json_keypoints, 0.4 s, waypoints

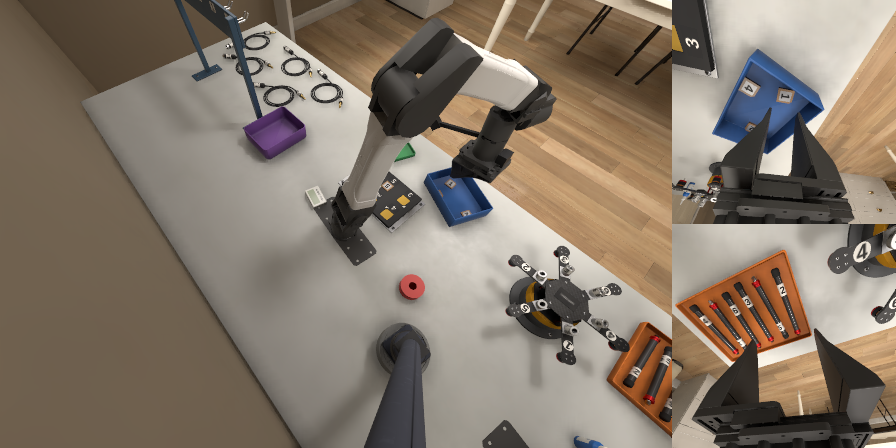R 398 -294 120, 4 2 -100, 4 100 2, 75. L 385 254 62, 2 -13 -99, 99 16 0, 32. Camera -125 53 625, 25 38 -89, 84 -55 0
{"right": {"points": [392.8, -296.9, 239.6, 396.2, -341.8, 118.6, 400.1, -246.9, 120.9]}, "left": {"points": [381.8, 269.3, 181.2, 410.3, 258.2, 62.3, 359.0, 250.0, 62.1]}}

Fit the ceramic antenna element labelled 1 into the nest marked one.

{"left": {"points": [380.5, 273.5, 135.7, 408.7, 257.3, 17.5, 359.4, 249.2, 17.4]}}
